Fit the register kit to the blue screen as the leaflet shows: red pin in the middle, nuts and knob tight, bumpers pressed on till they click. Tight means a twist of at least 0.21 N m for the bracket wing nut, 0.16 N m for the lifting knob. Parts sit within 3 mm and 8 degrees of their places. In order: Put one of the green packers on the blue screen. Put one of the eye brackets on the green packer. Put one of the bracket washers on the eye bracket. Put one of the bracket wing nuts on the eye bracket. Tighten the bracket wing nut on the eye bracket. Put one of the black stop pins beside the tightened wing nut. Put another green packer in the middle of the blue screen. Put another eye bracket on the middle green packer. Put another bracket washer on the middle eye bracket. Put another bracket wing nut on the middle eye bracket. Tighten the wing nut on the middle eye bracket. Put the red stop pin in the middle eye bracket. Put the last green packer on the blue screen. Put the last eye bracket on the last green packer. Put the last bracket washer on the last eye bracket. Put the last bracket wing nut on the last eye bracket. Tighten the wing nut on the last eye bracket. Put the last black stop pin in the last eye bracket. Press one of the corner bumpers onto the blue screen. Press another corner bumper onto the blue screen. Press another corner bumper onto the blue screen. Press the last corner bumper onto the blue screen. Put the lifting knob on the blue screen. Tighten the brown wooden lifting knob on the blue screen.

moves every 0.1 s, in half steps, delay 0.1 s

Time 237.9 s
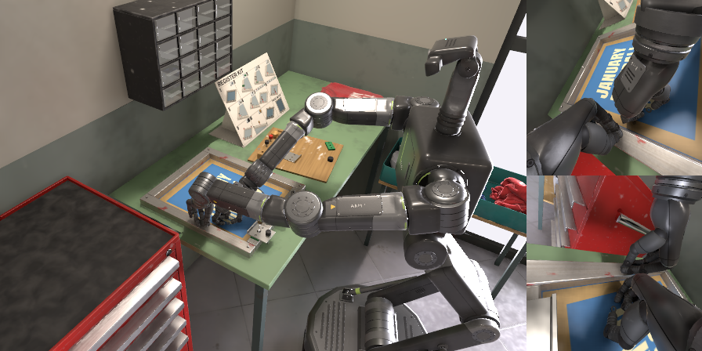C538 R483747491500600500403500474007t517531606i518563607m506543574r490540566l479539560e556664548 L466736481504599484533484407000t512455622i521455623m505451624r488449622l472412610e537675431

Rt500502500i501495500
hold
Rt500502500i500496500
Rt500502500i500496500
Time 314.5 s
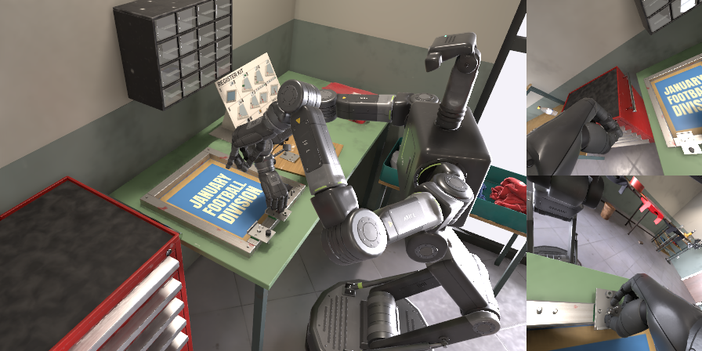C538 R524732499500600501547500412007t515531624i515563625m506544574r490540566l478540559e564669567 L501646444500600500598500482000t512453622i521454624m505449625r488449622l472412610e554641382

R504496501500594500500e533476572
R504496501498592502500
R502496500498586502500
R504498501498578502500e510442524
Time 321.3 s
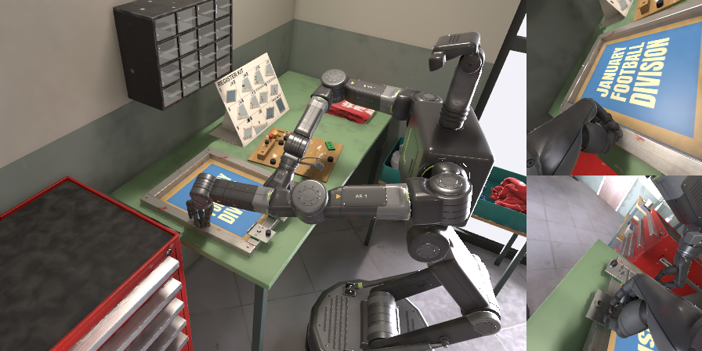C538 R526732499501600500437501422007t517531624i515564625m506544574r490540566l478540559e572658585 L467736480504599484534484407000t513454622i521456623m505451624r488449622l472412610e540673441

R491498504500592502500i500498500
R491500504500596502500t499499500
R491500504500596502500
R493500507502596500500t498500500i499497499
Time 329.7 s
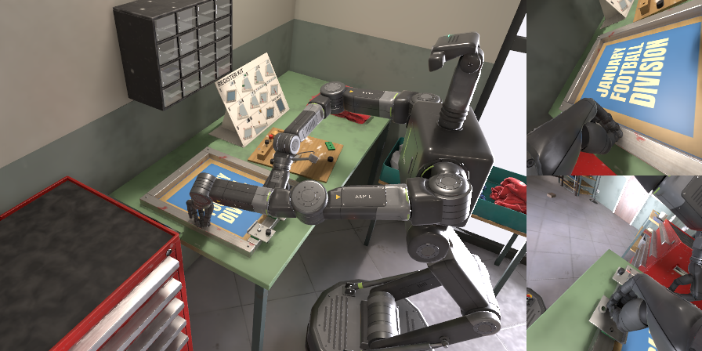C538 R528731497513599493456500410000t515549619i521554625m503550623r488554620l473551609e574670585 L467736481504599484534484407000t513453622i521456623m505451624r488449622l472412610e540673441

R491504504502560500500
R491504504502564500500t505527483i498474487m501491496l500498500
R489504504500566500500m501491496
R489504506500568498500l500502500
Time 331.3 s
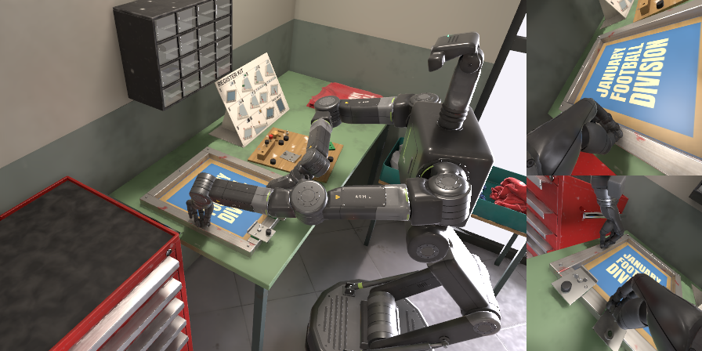C538 R522731495495599485404499527000t514551620i522553626m503545623r488562623l473553609e569679572 L467736481505599485534484407000t513453622i521456623m505451623r488449622l472412610e540673441

R502506511502520498500
hold
hold
hold
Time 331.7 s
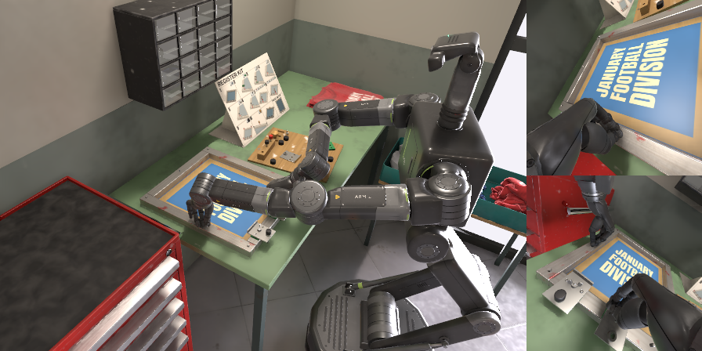C538 R522731495493599487408499539000t514551620i522553626m503545623r489563623l473553609e568680568 L467736481505599485534484407000t513453622i521456623m505451623r488449622l472412610e540673441

R499504504501492496500t506525483i497476488m502495496r500492497l500501500
R496502499501482496500t503509495i498489495m501503499r499495498l499506500
R496500501500484498500t501489503i500504499m500512502r499499499l500508500
R496500501t500481504i500511500r499501499l500510500
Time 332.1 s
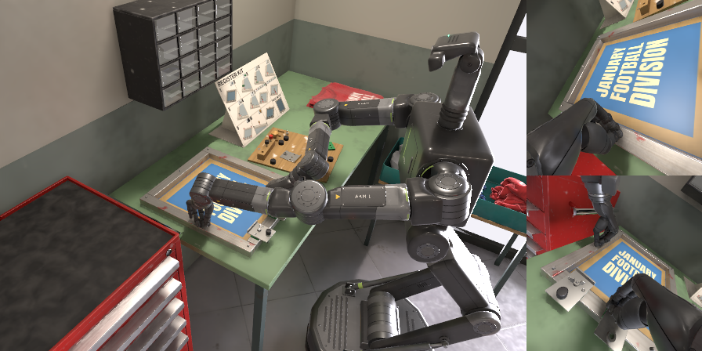C538 R522731495495599487405500532000t515550620i521555626m504547623r488561622l472556609e568680569 L467736481505599484534484407000t513453622i521456623m505451623r488449622l472412610e540673441

R496498501i500507499m500511502l500507500
R496494501m501508501r499500499
R496488499l500502500
R496484499
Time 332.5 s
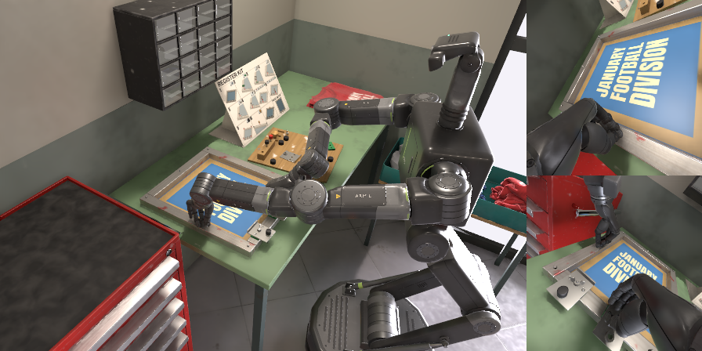C538 R522730495495599487405500531014t515532624i521563625m504560625r487564621l472564609e568679570 L467736481505599484534484407000t513453622i521456623m505451623r488449622l472412610e540673441

R496476499m500501500r500499500
R497472504e495478503
R501478516504502499500
R508490532507504495500
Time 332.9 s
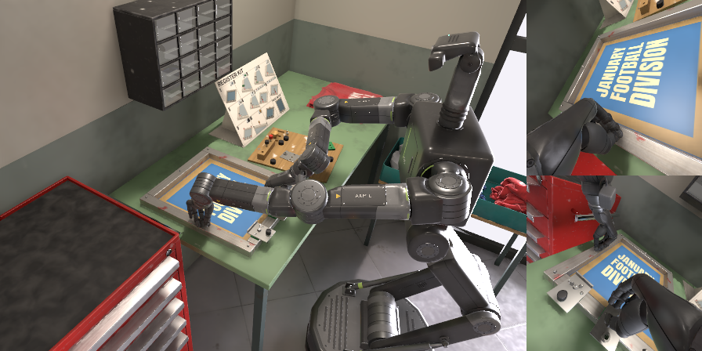C538 R522725495495599487405500531016t515531624i521563625m504562625r487563621l472565609e568677570 L467736481505599484534484407000t513453622i521456623m505451624r488449622l472412610e540673441

R510496541509508496500
R510498543509508496500
R512498541511508496500
R512498543511508494500
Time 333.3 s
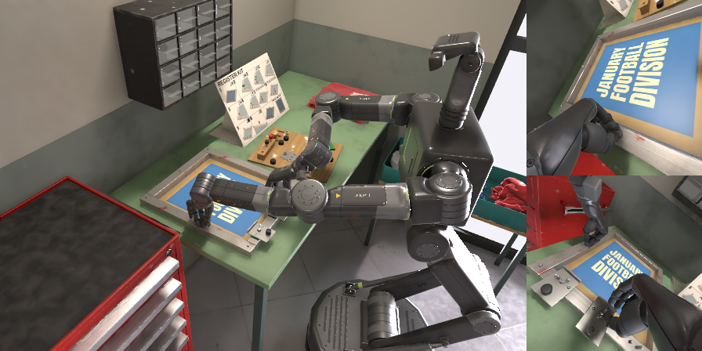C538 R525724503497600492406500535016t515531624i521563625m504562625r487563621l472565609e569674574 L467736481505599484534484407000t513453622i521456623m505451624r488449622l472412610e540673441

R512496543511508494500
R508496540509508496500e506486520
R505498527
hold
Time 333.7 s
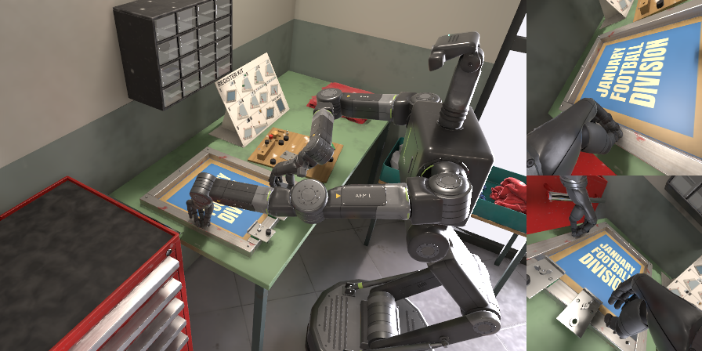C538 R528723511499600499409500540016t515531624i521563625m504562625r487563621l472565609e570673577 L467736481505599484534484407000t513453622i521456623m505451624r488449622l472412610e540673441

R496502501500500498500
hold
hold
hold
hold
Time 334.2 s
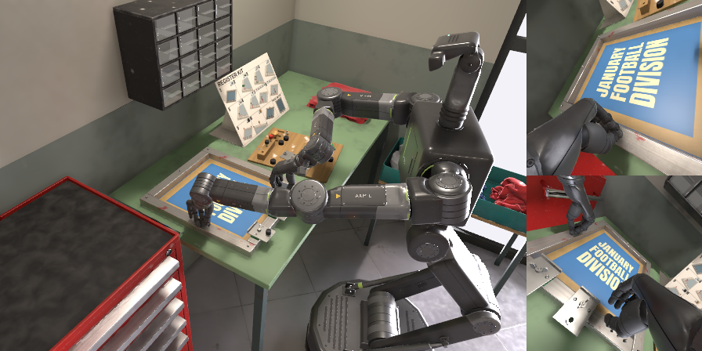C538 R528723511500600499409500541016t515531624i521563625m504562625r487563621l472565609e570672578 L467736481505599484534484407000t513453622i521456623m505451624r488449622l472412610e540673441

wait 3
R494502489498470500500t500502500
R492502476494440501500t500506499i500497500m500499500
R491502472492422500500t500501500i500499500m500499500
R492502470490418500500t500499500e528486546
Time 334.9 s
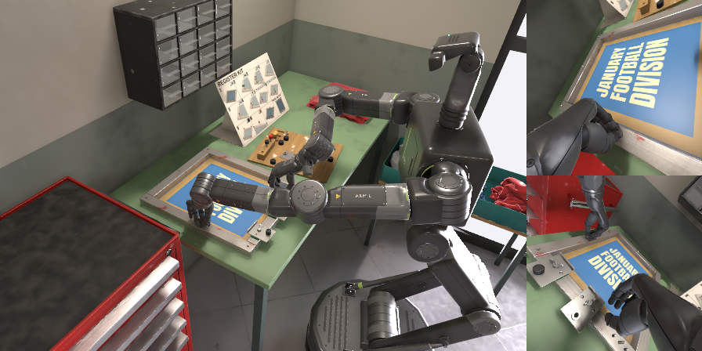C538 R528723508500600497402500518012t515534624i521561625m504562625r487563621l472565609e572672581 L467736481505599484534484407000t513453622i521456623m505451624r488449622l472412610e540673441

R492502470490418500500e525480541
R492504468488418498500m500501500
R490506468489416496500
R490508469491420494500
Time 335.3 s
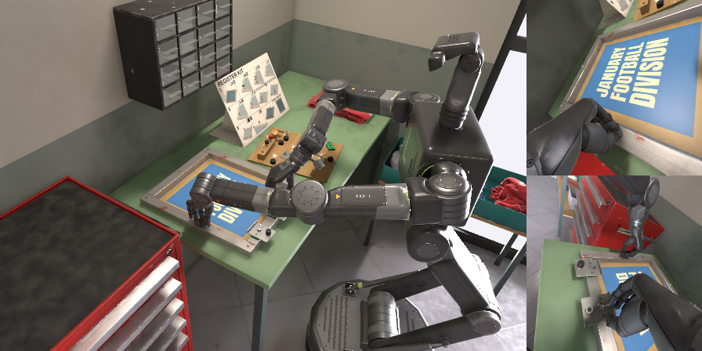C538 R527724502504600492407501464014t515532624i521562625m504562625r487563621l472565609e576669588 L467736481505599484534484407000t513453622i521456623m505451624r488449622l472412610e540673440

R488512475493436497500
R491518482494456499500
R494516491494478499500
hold
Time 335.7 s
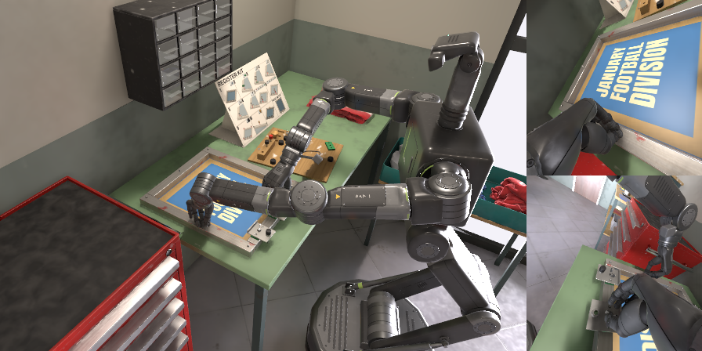C538 R526726498509599491427500432015t515532624i521562625m504562625r487563621l472565609e576667588 L467736481505599484534484407000t513453622i521456623m505451623r488449622l472412610e540673440

R494502499
hold
hold
R496514499
R496526499
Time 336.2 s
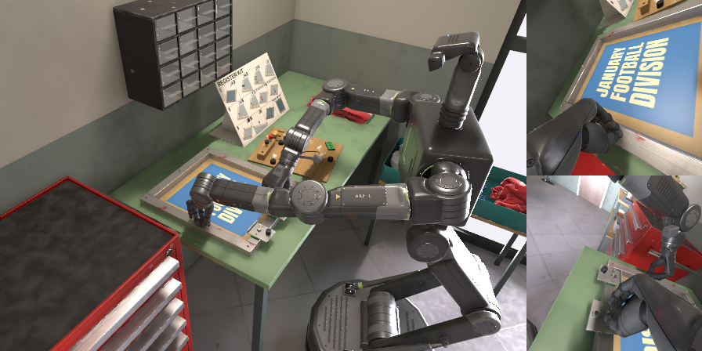C538 R526726498510599490428500431015t515532624i521562625m504562625r487563621l472565609e576668588 L467736481505599484534484407000t513453622i521456623m505451624r488449622l472412610e540673440

R496528499502500498500
R496520499
R496512499
R496510501
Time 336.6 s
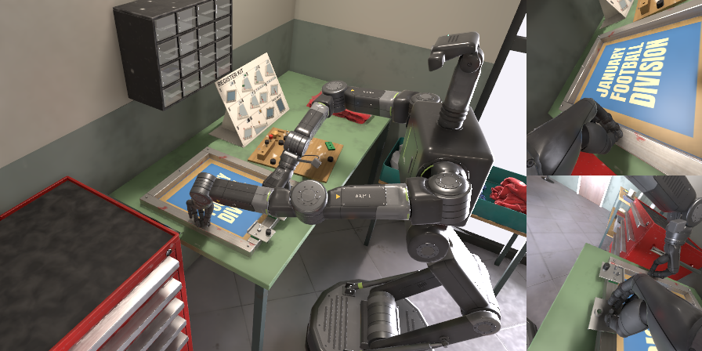C538 R526730498510599490428500431015t515532624i521562625m504562625r487563621l472565609e576670587 L467736481505599484534484407000t513453622i521456623m505451624r488449622l472412610e540673440

hold
hold
hold
Rt500502500i500498500m500498500r500497500l500497500
Rt500504500i500496500m500495500r500495500l500495500
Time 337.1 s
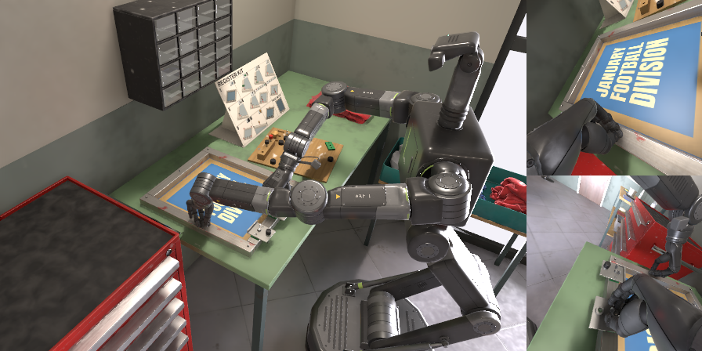C538 R526731498510599490428500431015t515532624i521562625m504562625r487563621l472565609e576671587 L467736481505599484534484407000t513453622i521456623m505451624r488449622l472412610e540673440

Ri500495500l500495500
Rt500503500i500495500m500498500r500495500l500494500
R496502499t500503500i500495500m500501499r500495500l500494500
Rt500503500i500495500r500495500l500494500
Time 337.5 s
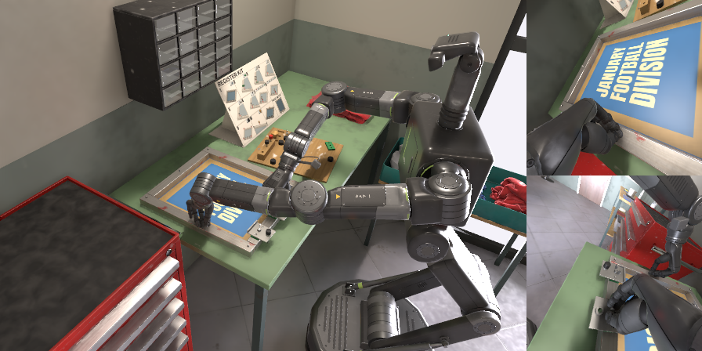C538 R526731498510599490428500431007t515536624i521556625m504560626r487557622l472558609e576671587 L467736481505599484534484407000t513453622i521456623m505451624r488449622l472412610e540673440

Rt500503500i500495500m500501500r500495500
Rt500503500i500498499r501500500
Rt500504500i500500499
Rt499500500i500498499r501498499
